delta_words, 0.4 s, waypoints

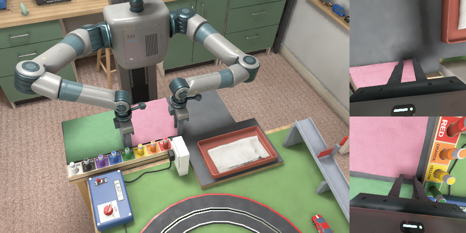R -196 1117 840, 0 100 0, 33 0 -94, 34. L 31 1117 917, 0 100 0, 33 0 -95, 32. Camera 1130, 1 75 66, 100 -1 0

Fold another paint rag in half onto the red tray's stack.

R down 4 near 1 tipaway 0 close 3 L right 1 down 4 tipaway 0
